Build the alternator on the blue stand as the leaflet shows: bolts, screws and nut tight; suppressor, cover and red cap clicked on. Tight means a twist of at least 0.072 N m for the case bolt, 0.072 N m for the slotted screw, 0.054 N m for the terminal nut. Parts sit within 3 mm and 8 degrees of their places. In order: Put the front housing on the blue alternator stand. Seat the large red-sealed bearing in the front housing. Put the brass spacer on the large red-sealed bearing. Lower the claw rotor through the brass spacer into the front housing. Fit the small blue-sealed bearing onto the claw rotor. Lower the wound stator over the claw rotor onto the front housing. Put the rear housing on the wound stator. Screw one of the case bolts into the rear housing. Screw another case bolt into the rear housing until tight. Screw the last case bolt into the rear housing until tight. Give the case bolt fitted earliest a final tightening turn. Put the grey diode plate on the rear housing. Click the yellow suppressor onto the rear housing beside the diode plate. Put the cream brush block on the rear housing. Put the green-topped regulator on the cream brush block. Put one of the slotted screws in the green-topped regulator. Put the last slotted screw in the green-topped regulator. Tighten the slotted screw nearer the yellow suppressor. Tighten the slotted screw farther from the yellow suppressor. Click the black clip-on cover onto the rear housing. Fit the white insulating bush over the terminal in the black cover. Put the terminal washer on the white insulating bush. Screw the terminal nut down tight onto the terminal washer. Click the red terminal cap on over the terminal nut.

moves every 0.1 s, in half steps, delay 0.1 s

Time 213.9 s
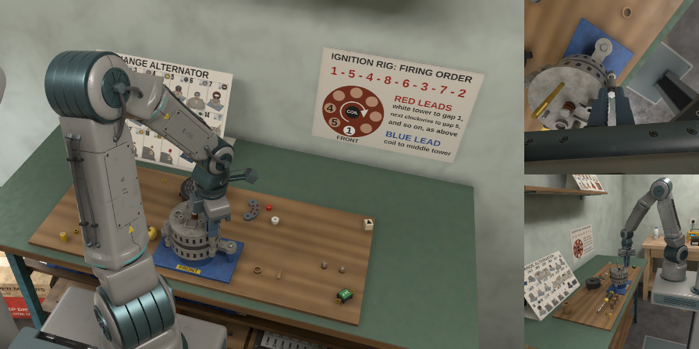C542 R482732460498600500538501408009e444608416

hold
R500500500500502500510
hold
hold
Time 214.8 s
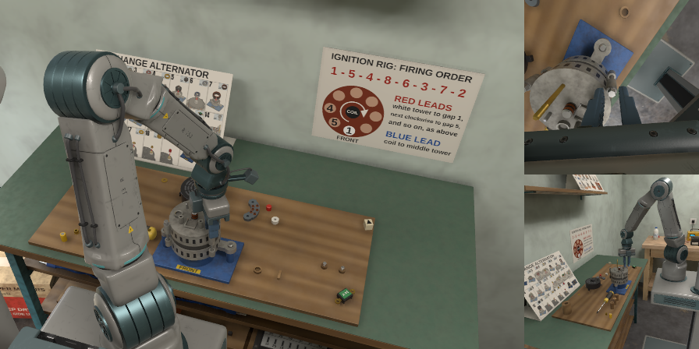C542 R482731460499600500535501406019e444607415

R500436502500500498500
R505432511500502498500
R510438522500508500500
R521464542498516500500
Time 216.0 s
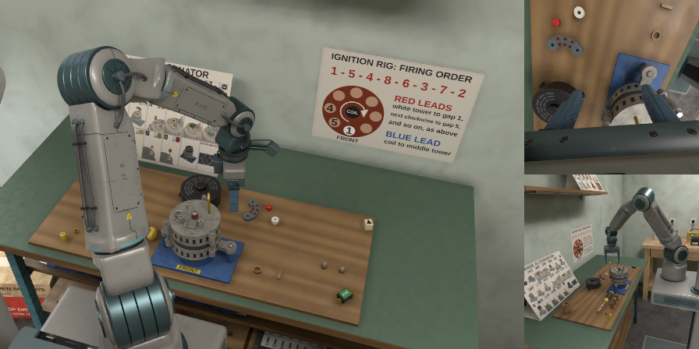C542 R494731488500600499505500400092e440622441

R533580574502524500500
R530576571502524500500
R530570565502522500500
R523560554502518500500
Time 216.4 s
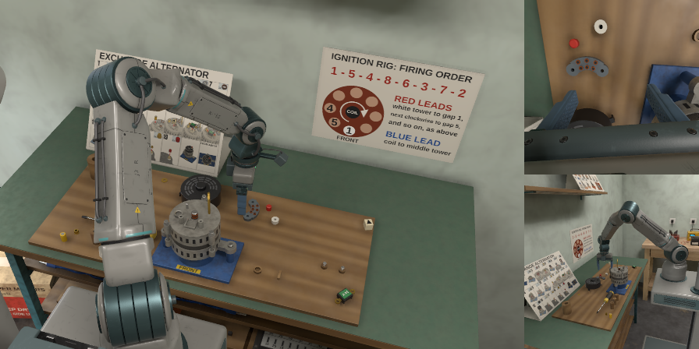C542 R500747503499600500487499401092e445638459

R516550539502512500500
R510536522502506500500
R504526509
R501514504501502498500
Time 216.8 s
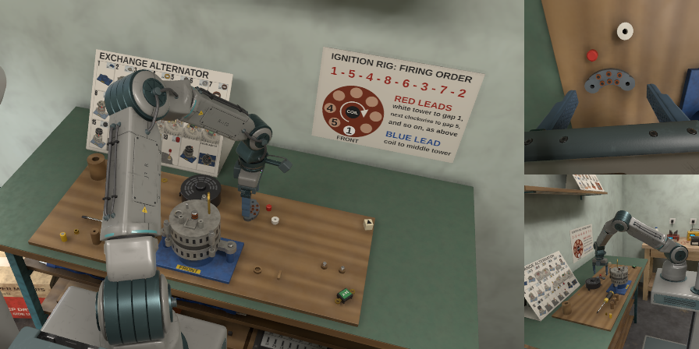C542 R504758512499600500478500403092e448649467

R500504500
R500500500
hold
hold
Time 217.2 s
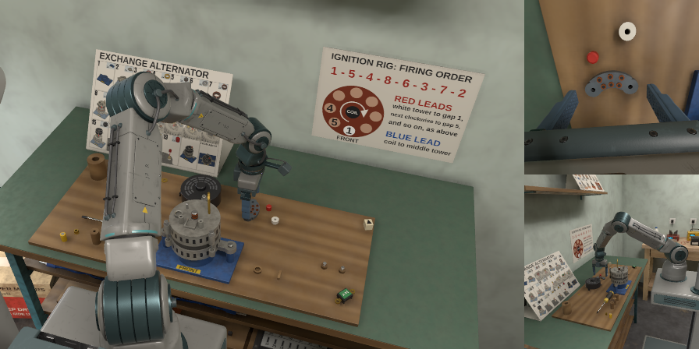C542 R504760512500600500477500403092e448650468

R500512500e499508504
R500528500500498502500e500518510
R500532500
R500524500
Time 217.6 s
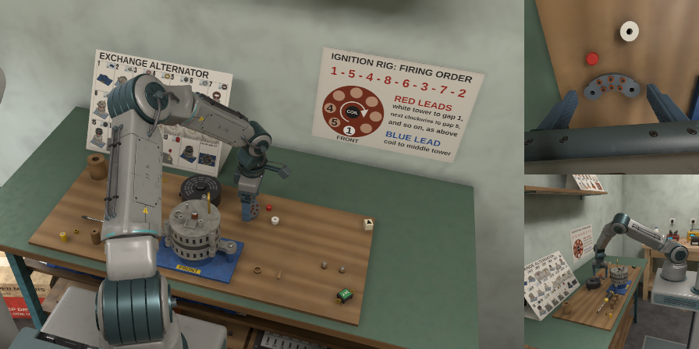C542 R504764512499600500478500403092e448652469

R500512500
hold
R500502500
R500500498500500500473
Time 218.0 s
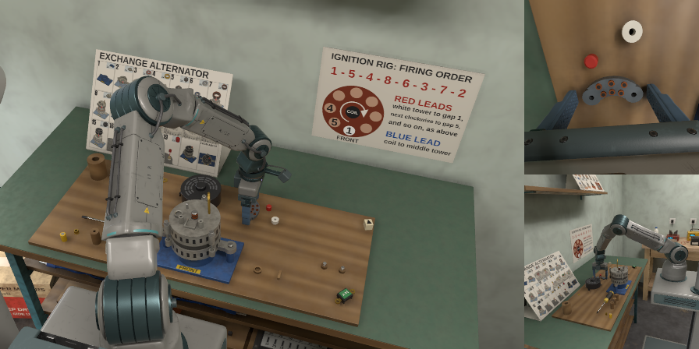C542 R504766513499600501478500403092e449654470

hold
R500500500
hold
hold
hold
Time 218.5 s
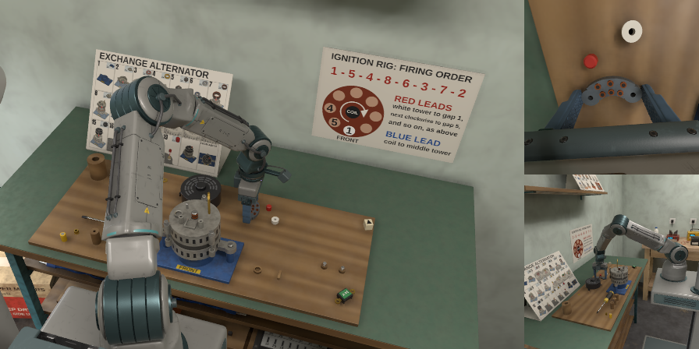C542 R504766512499600501478500403078e449654470

R497470497500496500500
R491440490500488500500
R475416475500468500500
R461412460500448500500
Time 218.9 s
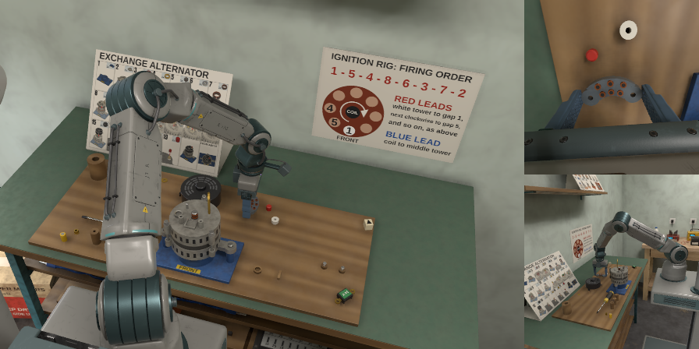C542 R503759511499600501484501401078e448649468

R453408452500436500500
R450410448500432500500
R450412446498430500500
R450412448498430500500e482424408
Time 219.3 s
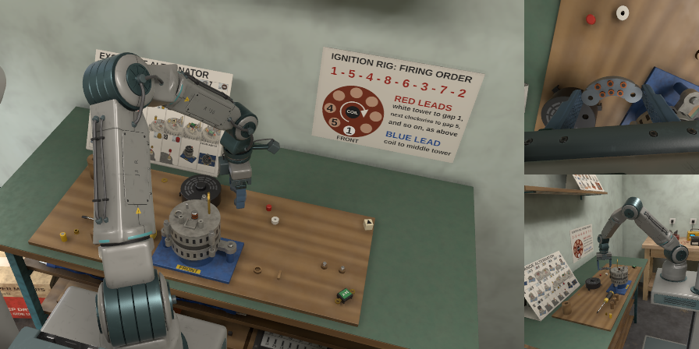C542 R493740501499600501529502404078e444631453

R450410448498430500500
R448412449498432500500
R450416448500432500500
R451422450500432500500
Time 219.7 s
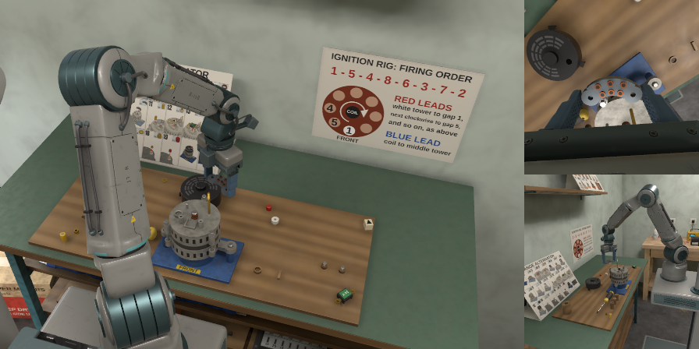C542 R483722490499600501570501429078e443616433

R453438452498436500500
R459458457498444499500
R470484468498456500500
R478502479500470500500
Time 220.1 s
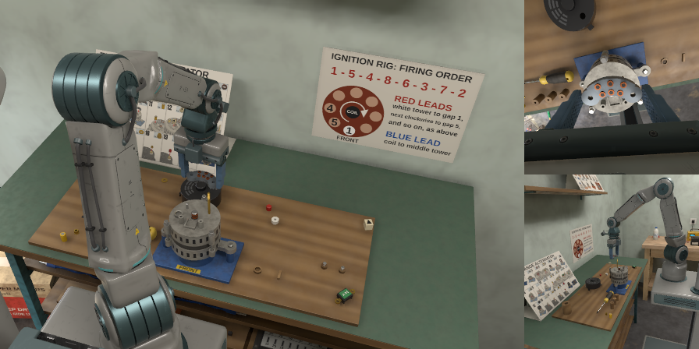C542 R475711480500600500594501465078e448606412

R489514488500484500500
R495516497
R500512500
hold
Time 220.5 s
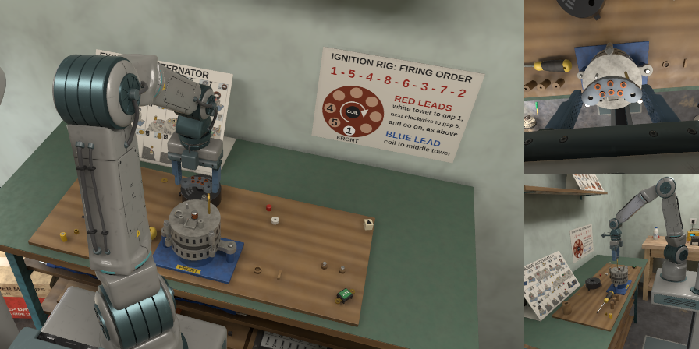C542 R473714478499600500597501475078e449605409

hold
hold
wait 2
R500502500
R500506500
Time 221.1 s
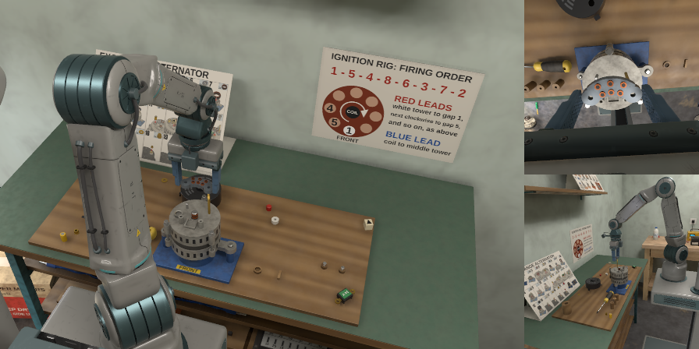C542 R473714478499600500597501475078e449606410

R500510500
R500510500
R500510500
R500512500
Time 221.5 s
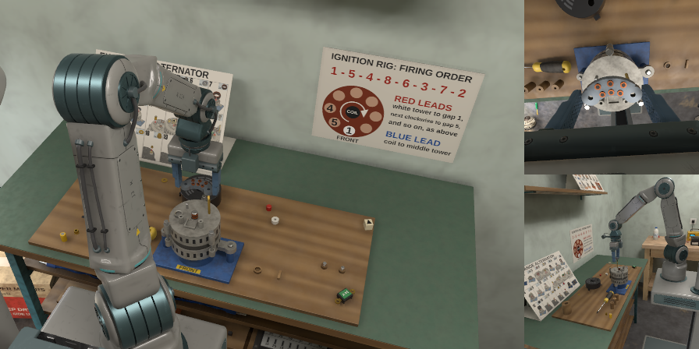C542 R473716478499600500597501475078e448606411

R500512500
R500512500
R502512500
R502512500
